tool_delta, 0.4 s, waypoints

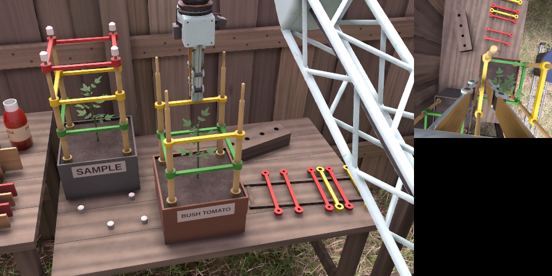R -25 607 1085, 0 100 0, 21 0 -98, 21. Base. Camera 1000, 1 58 81, 100 -1 0

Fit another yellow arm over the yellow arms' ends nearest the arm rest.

R531547480500500480500 B500500500
